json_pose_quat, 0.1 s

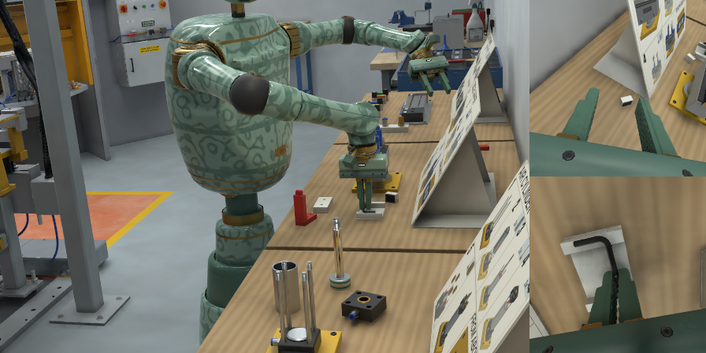R 479 -189 21, 0 0 -100, -97 -26 0, 5. L 512 317 204, 52 -65 -55, -79 -61 -3, 42. Base. Camera 1147 -1761 610, -49 82 -28, 87 49 -9
{"right": {"position": [0.479, -0.189, 0.021], "rotation": [0.001, -0.792, 0.610, -0.001], "gripper": 0.005}, "left": {"position": [0.512, 0.317, 0.204], "rotation": [0.196, 0.788, -0.394, 0.430], "gripper": 0.042}, "base": [0.000, 0.000, 0.000]}

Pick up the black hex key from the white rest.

{"right": {"rotation": [0.000, -0.792, 0.610, -0.002], "gripper": 0.001}, "left": {"position": [0.518, 0.275, 0.213], "rotation": [0.179, 0.733, -0.493, 0.433]}, "base": [0.000, 0.000, -0.001]}
